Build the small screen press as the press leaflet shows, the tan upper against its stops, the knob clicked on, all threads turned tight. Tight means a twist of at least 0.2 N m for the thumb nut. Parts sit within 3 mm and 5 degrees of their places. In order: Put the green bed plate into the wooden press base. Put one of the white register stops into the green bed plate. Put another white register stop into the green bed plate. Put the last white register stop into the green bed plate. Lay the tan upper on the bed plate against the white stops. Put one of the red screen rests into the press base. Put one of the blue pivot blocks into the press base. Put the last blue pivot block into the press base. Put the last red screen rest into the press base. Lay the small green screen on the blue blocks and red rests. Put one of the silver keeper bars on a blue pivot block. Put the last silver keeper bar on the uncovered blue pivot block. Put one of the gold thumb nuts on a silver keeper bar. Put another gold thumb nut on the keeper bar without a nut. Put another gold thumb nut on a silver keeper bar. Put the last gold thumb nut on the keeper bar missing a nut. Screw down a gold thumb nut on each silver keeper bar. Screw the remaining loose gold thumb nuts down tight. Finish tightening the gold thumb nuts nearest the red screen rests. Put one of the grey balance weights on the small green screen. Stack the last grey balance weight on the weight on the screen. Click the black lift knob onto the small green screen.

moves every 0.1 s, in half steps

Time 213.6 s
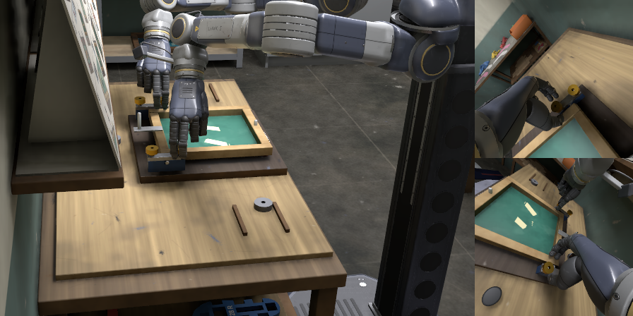C527 R465661639500600500503500400038t509519624i524572625m506573625r490541566l479539559e512619722 L480661576500600501498499600037t515480625i524428626m507427625r490460566l479461559e529588548

R506498515t506497501
R501498504t503504500
Rt502506499 L499500498
hold
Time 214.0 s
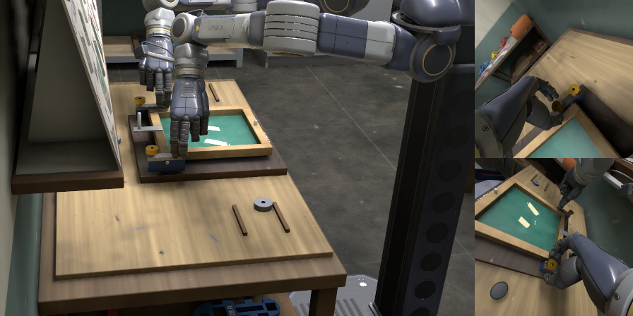C527 R466661640501600500503500400038t515519625i524572625m506573625r490541566l479539559e512620724 L480661576500600501498499600036t515479625i524428626m507427625r490460566l479461559e529588548

Rt500502500
Rt500501500
hold
hold
R502500499 L501500489
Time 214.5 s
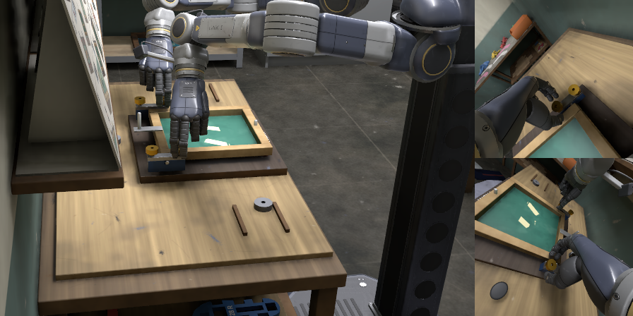C527 R466661640501600500503500400036t515521624i524572625m506573625r490541566l479539559e512620724 L480661576500600501498499600036t515479625i524428626m507427625r490460566l479461559e529588548

R502502499 L505502482500498500500
L517500479
R501498498 L527500478t500499499
R503498489 L523500471498500501500t500496499e514490477
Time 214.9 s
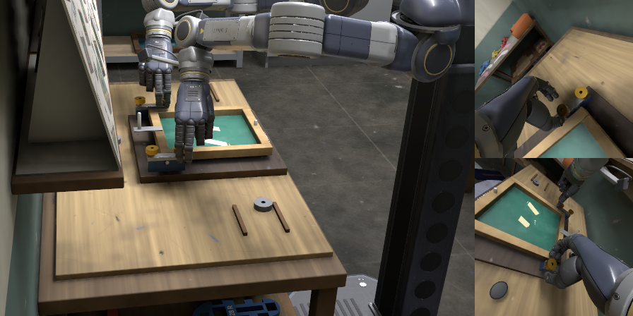C527 R466661640501600500503500400036t515521624i524572625m506573625r490541566l479539559e512620723 L483662572500600501497499600041t515484625i524428626m507427625r490460566l479461559e531588544

R505498480 L508498462e513488482
R517500479 L490498465t501493499
R527500478 L474500474t503492499
R523500471500500500500t501504500 L467500493t506492499
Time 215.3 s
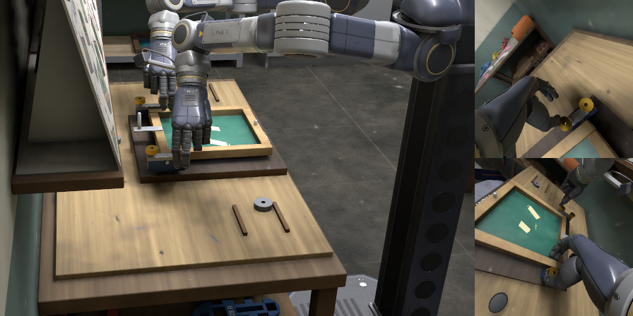C527 R469661636500600500503500400041t514516625i524572625m506573625r490541566l479539559e512620722 L481661566500600500497500600033t509475623i524428626m507427625r490460566l479461559e533587542

R508500462t502507500e486492481 L466500512t509496500
R488500466t500508499 L477502528t508502501
R472498477t498509499 L494502535t506506502
R465498495t494506499 L513502536t503509502
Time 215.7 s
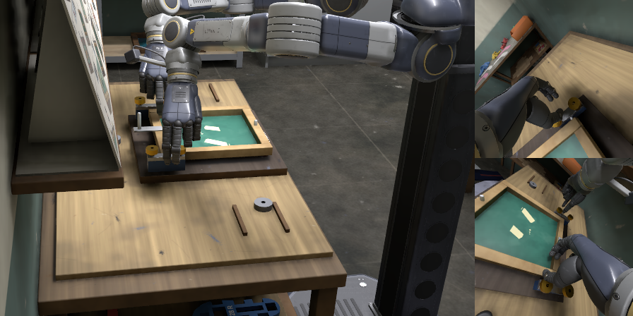C527 R466661629501600500503500400032t519525624i524572625m506573625r490541566l479539559e508618717 L477661570499600500497500600027t521470623i524428626m507427625r490460566l479461559e530588546

R467500516t493501500 L529502529t499511502
R482498530t495498500 L539500512t494512502
R499498538t496495501 L541500490t493510502e513490480
R518498532t499494501 L530500473t489503501
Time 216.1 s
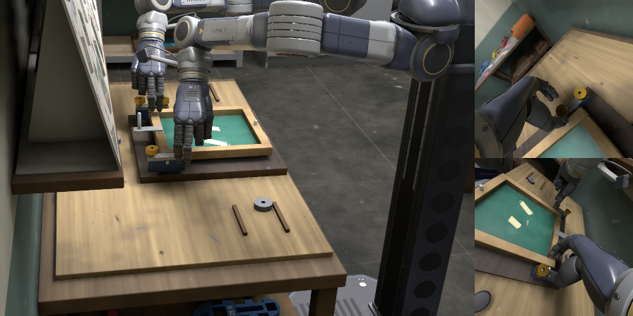C527 R462662636500600500502500400031t510526624i524572625m506573625r490541566l479539559e509619718 L483662572499600500497500600045t521488625i524428626m507427625r490460566l479461559e531587544

R533498520t501493501 L512498463t491497500
R537498500t504495501 L492500465t492492499
R535500484t506498500e501496504 L475500472t496489499
R523500471t507502500 L468500489t502487499
